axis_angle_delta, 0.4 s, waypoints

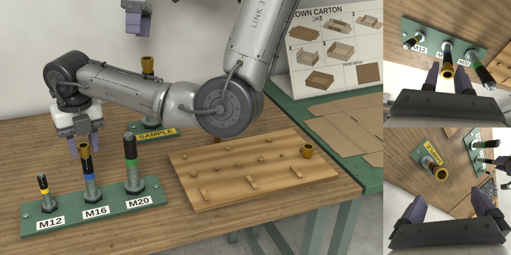R 481 0 301, -8 41 -91, -25 87 41, 94. L 429 357 166, 0 0 -100, -63 -78 0, 34. Base. Camera -68 915 672, 33 -77 -55, -92 -39 -1

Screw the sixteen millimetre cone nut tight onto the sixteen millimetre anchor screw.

right position: 0.0 0.0 0.0
left position: 0.0 -0.1 0.0; rotation: 0.93 -0.31 -0.18 0.3; gripper: 1.6
base: 0.0 0.0 0.0
